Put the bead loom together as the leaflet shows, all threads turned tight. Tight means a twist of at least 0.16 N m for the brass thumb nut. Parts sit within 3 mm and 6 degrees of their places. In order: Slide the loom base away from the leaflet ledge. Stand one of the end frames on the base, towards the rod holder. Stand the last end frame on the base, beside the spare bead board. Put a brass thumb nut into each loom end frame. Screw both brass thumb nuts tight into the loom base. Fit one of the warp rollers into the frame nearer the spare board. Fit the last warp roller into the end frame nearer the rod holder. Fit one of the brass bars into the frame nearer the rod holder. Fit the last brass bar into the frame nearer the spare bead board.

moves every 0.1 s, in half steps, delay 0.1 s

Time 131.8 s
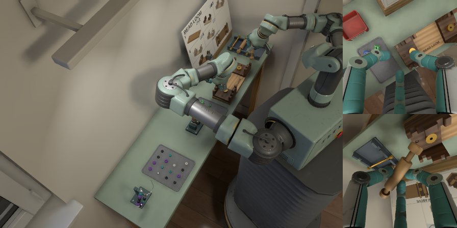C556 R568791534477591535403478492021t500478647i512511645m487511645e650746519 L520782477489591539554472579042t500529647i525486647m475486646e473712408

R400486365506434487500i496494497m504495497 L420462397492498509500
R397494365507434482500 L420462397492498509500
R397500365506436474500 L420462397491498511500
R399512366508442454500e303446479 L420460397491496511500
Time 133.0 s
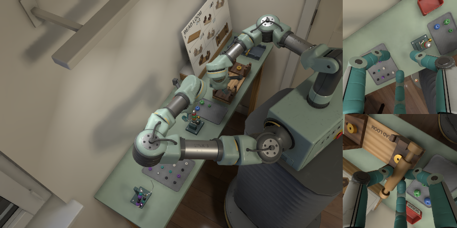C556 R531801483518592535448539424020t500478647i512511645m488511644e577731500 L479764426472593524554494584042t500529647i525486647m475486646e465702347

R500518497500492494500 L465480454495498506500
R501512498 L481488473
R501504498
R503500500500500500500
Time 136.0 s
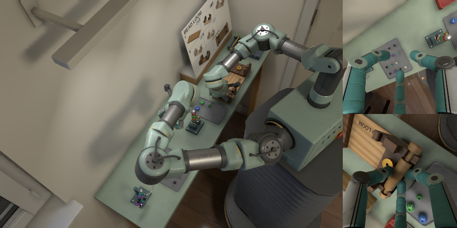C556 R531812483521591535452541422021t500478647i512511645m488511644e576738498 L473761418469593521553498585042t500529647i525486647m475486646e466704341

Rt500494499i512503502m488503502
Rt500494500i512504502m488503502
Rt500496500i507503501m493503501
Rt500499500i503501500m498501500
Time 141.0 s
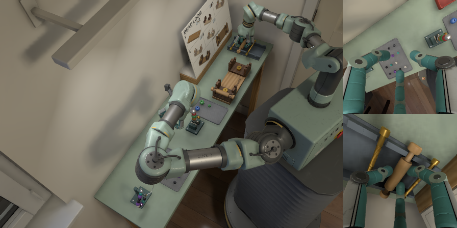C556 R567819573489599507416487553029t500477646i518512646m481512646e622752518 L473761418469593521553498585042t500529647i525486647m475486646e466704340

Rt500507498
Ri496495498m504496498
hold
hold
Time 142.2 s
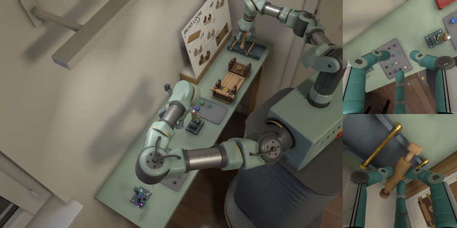C556 R567806573487599509401486509023t500478646i514511644m486511644e629744520 L473761418469593521553498585042t500529647i525486647m475486646e466704340

R500442476542382488500
R499444470546384486500
R497448463545384481500
R498454459542384478500
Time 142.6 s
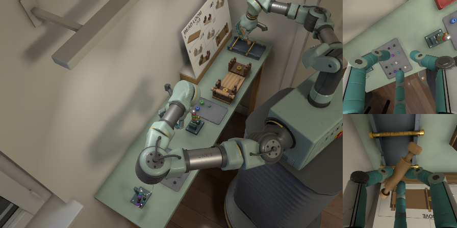C556 R567797569483596523418499443022t500478646i514511644m486511644e640739521 L473761418469593521553498585042t500529647i525486647m475486646e466704340

R496456455535382472500
R498462451529382469500
R494466445526382467500
R494474442523382467500
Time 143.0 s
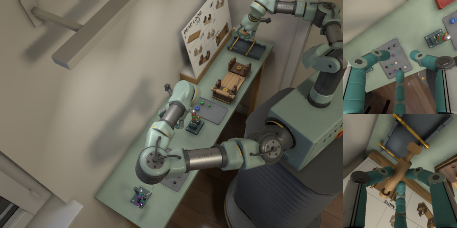C556 R566790562479593529474524406022t500478646i514511644m486511644e645733521 L473761418469593521553498585042t500529647i525486647m475486646e466704340

R494480439521380466500
R495488441520380467500
R494496439520380467500
R495502441518378470500
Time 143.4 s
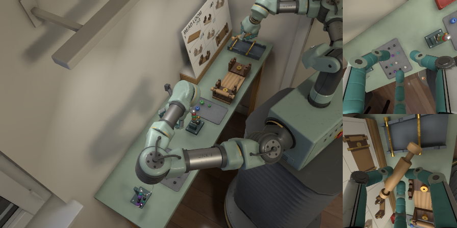C556 R565787552478594527544534417022t500478646i514511644m486511644e647728521 L473761418469593521553498585042t500529647i525486647m475486646e466704340

R494508442509376474500
R494516445501376477500
R493524452490376484500
R495532459481378489500
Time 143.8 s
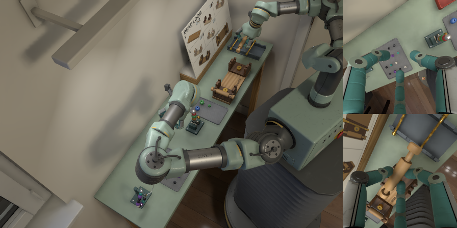C556 R564790543477596515591527469022t500478646i514511644m486511644e646726521 L473761418469593521553498585042t500529647i525486647m475486646e466704340

R497538466476380498500
R496540473474384506500
R498542480477388515500
R499544486480396520500
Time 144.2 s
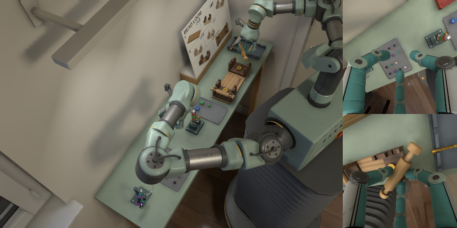C556 R563796537478597486592525531022t500478646i514511644m486511644e641729522 L473761418469593521553498585042t500529647i525486647m475486646e466704340

R501538490488410524500
R501532493495428522500
R501522496499448517500
R503514497501466511500
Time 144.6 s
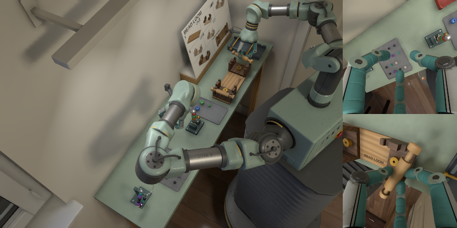C556 R563803535478592468563538568022t500478646i514511644m486511644e637734522 L473761418469593521553498585042t500529647i525486647m475486646e466704340

R503510497501476508500
R501508498502482507500
R501504498503486505500
hold
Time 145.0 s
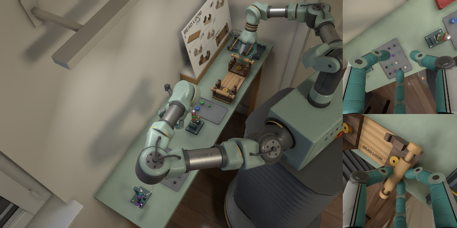C556 R563805534479591465550541577022t500478646i514511644m486511644e636736521 L473761418469593521553498585042t500529647i525486647m475486646e466704340

hold
hold
R501500498499504502500
R500504500499508502500
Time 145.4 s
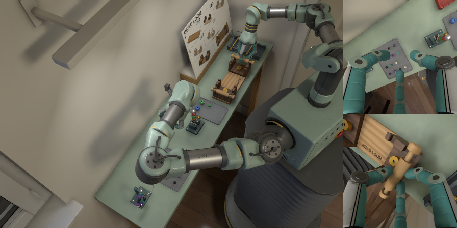C556 R562805534479591466548541578022t500478646i514511644m486511644e636736521 L473761418469593521553498585042t500529647i525486647m475486646e466704340

R500516500
R500524500
R500532497
R500532497
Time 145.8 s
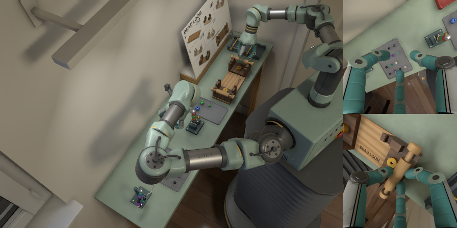C556 R562809535477591466550541576022t500478646i514511644m486511644e636738521 L473761418469593521553498585042t500529647i525486647m475486646e466704340

R501522498
hold
hold
R501498498
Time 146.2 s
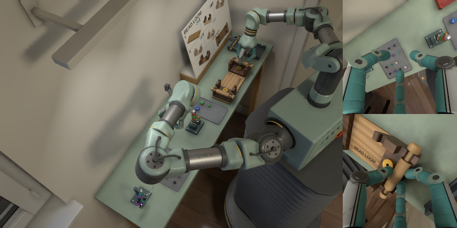C556 R562812535477591466550541576022t500478646i514511644m486511644e635740521 L473761418469593521553498585042t500529647i525486647m475486646e466704340

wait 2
Rt500505498i499497499m501497500
Rt500501499i504499501m496499501
Rt500496500i509502502m491502503
Rt500494500i511503502m490503502
Rt500494500i510504502m490504502
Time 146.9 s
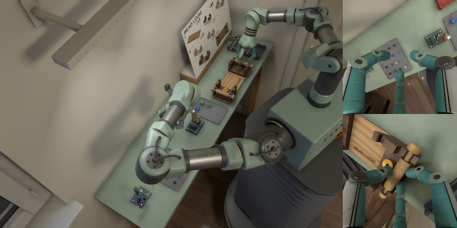C556 R562812535477591466550541576033t500474646i520512646m479512646e635740521 L473761418469593521553498585042t500529647i525486647m475486646e466704340

Rt500497500m495502501
Ri502501500m498501500
hold
R503486500i499500500m501500500
R506468502
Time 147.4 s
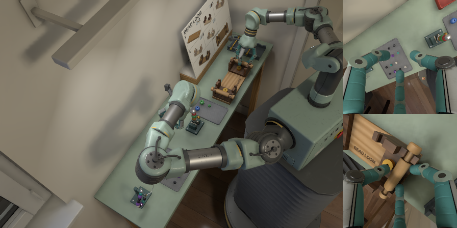C556 R562812535477591466550541576042t500471646i525514646m475514646e635740521 L473761418469593521553498585042t500529647i525486647m475486646e466704340

R508452506500510497500t500504500i496498500m504498500
R509448508498526490500
R511454509496554480500t500504500i496497500m504498500
R512462513494582474500t500504500i496498500m504498500
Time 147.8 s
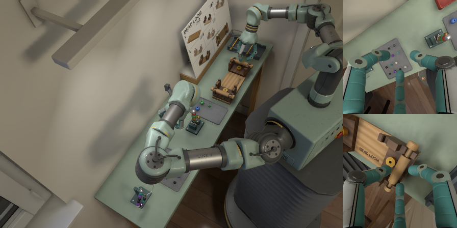C556 R563805536477592468561539569034t500475646i521513646m478513646e637736521 L473761418469593521553498585042t500529647i525486647m475486646e466704340

R515470516495604469500t500501500i499500500m501500500
R519476521495618469500t500504499i495497498m505497498
R520480523495624472500t500502500i498499500m502499500
R522484524495628475500t500502499i497498499m503498499
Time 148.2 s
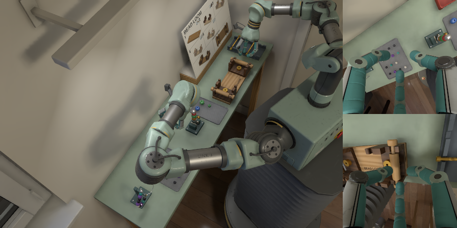C556 R566801540477595480595527517026t500478646i518510645m482511645e642732521 L473761418469593521553498585042t500529647i525486647m475486646e466704340

R520488525494628479500t500505499i494496498m506496498
R520492525493630484500t500501500i500499500m500499500e517494499
R521494528489630488500t500503499i497498499m503498499e514496499
R522496527487630491500t500498501i504502502m497502502
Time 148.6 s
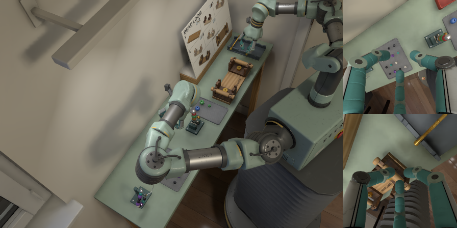C556 R569800545477597493583516446020t500481645i515509645m485509645e647731521 L473761418469593521553498585042t500529647i525486647m475486646e466704340

R523496528484630494500t500498501
R523496528481628497500
R523498528482628500500
R523500528482628500500
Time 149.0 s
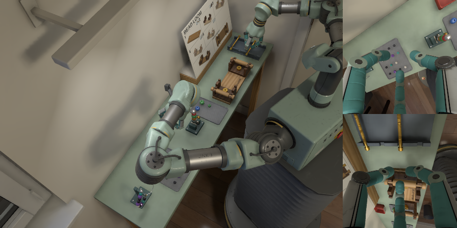C556 R572799550478597501525506403025t500479646i518510646m483510646e650732521 L473761418469593521553498585042t500529647i525486647m475486646e466704340

R523502528482630503500
R521502528480630504500
R521504528479628506500
R521506528478628507500
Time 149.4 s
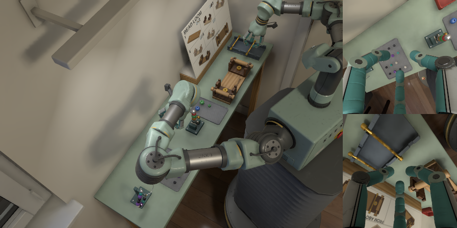C556 R576800555479597506452495412025t500479646i518510646m482510646e652734520 L473761418469593521553498585042t500529647i525486647m475486646e466704340

R521506528477628509500
R521508528475628510500
R519510527475626510500e496518499
R520516525475626510500e496518499
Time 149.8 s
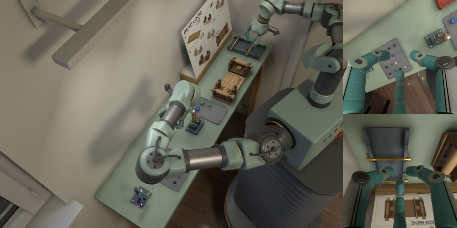C556 R579802561479597508407482468025t500479646i518510647m482510646e652738520 L473761418469593521553498585042t500529647i525486647m475486646e466704340

R516518521480622512500
R511520518482612511500
R505518512487594510500
R502514507491570508500
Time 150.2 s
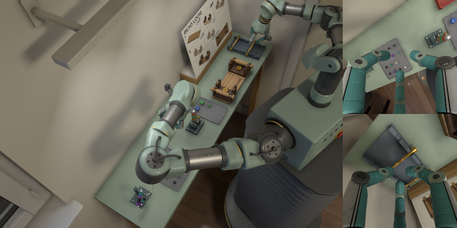C556 R581805564479597511409477534025t500479646i518510647m482510646e653741519 L473761418469593521553498585042t500529647i525486647m475486646e466704340

R500508503495544506500
hold
hold
R503498497500502500500
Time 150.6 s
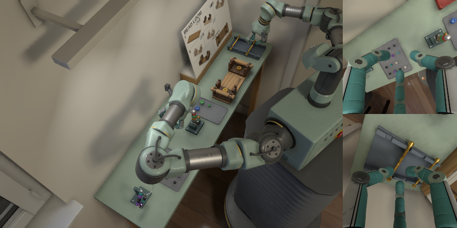C556 R581807565479597513418475552025t500479646i518510647m482510646e653743519 L473761418469593521553498585042t500529647i525486647m475486646e466704340

hold
hold
R497512500
R493530502
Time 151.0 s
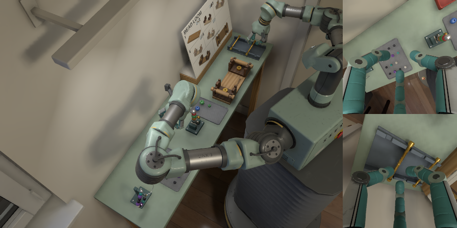C556 R581807565479597513418476552025t500479646i518510647m482510646e653743519 L473761418469593521553498585042t500529647i525486647m475486646e466704340

R488550505
R488558505
R489554507
R493544505t500504500i496498500m503498500
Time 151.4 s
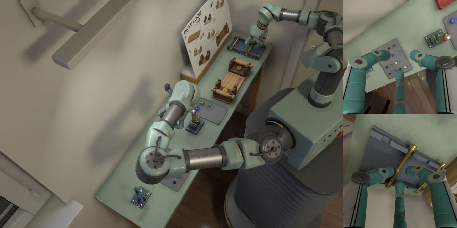C556 R579816566479597513418476552025t500479646i518510647m482510646e649748519 L473761419469593521553498585042t500529647i525486647m475486646e466704340

R496524502m504498500
R499510502t500505500i496498500m504498500
Rt500504500i495498500m504497500
Rt500504500i496498500m504497500
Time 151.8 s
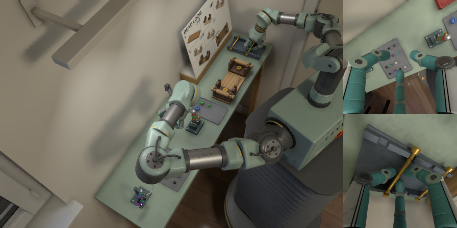C556 R578820567479597513418476552016t500484646i514508647m486508647e647750519 L473761418469593521553498585042t500529647i525486647m475486646e466704340

Rt500501500i499499500m501499500
Rt500503498i496497497m505497497
Rt500506497i492495495m508495495
Rt500507497m508495495
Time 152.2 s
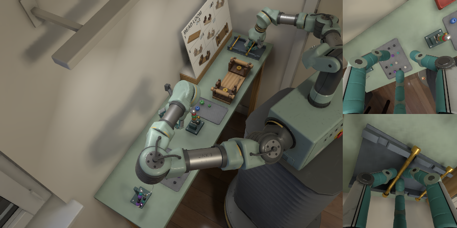C556 R578820567479597513418476552009t500486646i510506645m490506645e647750519 L473761418469593521553498585042t500529647i525486647m475486646e466704340

hold
hold
R503478497
R501460496501498498500m503496498
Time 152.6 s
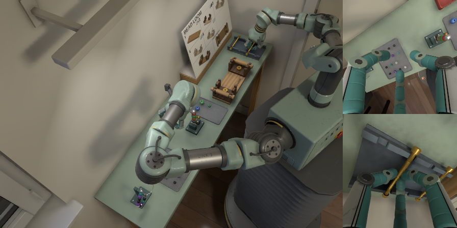C556 R578820567479597513418476552006t500487646i507506644m493506644e647750519 L473761418469593521553498585042t500529647i525486647m475486646e466704340

R498436490509486492500t500506497i497496498
R490426478520468486500
R476422451535444477500
R461424425545426472500
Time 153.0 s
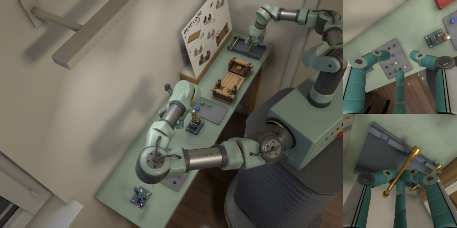C556 R577809564483597519410477537006t500487646i507506644m493506644e649743520 L473761419469593521553498585042t500529647i525486647m475486646e466704340

R448430398544408470500e488442508
R438438384534400466500e462440510
R433450375523394461500e436436511
R430464372512396452500
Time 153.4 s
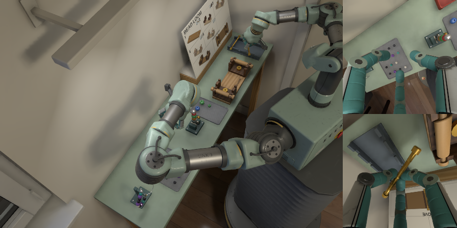C556 R567798547486594533402493479006t500487646i507506644m493506644e645733521 L473761418469593521553498585042t500529647i525486647m475486646e466704340

R435478382504408440500
R442488398499424431500
R454500421499442433500
R465508439500456442500
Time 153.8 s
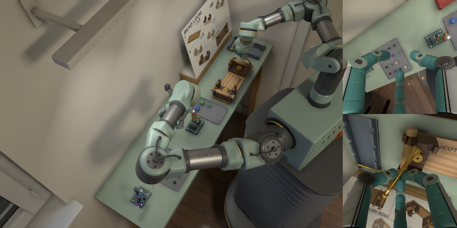C556 R558796529505595531427525437006t500487646i507506644m493506644e622723520 L473761418469593521553498585042t500529647i525486647m475486646e466704340

R478516458500468457500
R488518474499476470500
R496516486497484482500
R500514494498488487500
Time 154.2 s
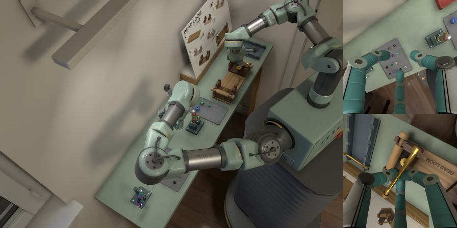C556 R555799523520592533445539426006t500487646i507506644m493506644e608720517 L473761418469593521553498585042t500529647i525486647m475486646e466704340

R501512496498492493500
R501510498500494494500
R503506497500496497500
R501500498
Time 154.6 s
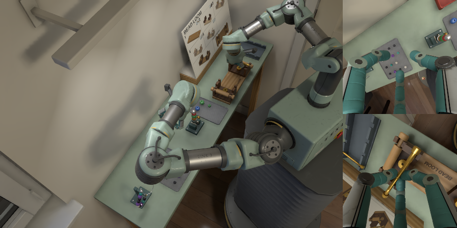C556 R554801523523591534450540423006t500487646i507506644m493506644e606721516 L473761418469593521553498585042t500529647i525486647m475486646e466704340

hold
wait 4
R504498501
hold
hold
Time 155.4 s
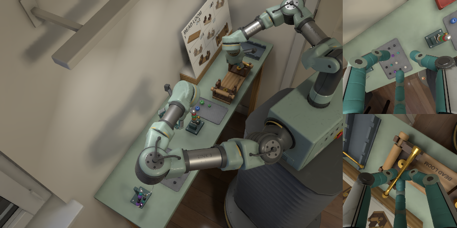C556 R554801523522591534450540423006t500487646i507506644m493506644e606721516 L473761418469593521553498585042t500529647i525486647m475486646e466704340

R507502498502500501500
R508506499503498503500
R508516499
R506522500
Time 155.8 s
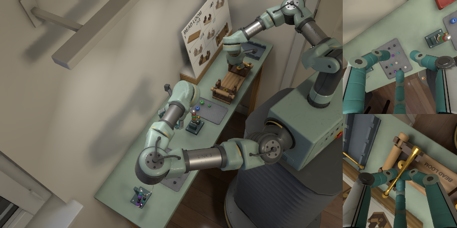C556 R555803523522591535451541423006t500487646i507506644m493506644e607722516 L473761418469593521553498585042t500529647i525486647m475486646e466704340

R504528498
R501528498
R503520500
hold
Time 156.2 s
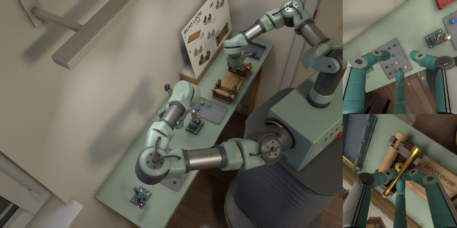C556 R555808523521591535451541423006t500487646i507506644m493506644e606726517 L473761418469593521553498585042t500529647i525486647m475486646e466704340

R503500500
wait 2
Rt500503499i498498499m502498499
Rt500501500i499500500m501500500
Rt500498500i501501500m499501500
Rt500497500i503501500m497501500
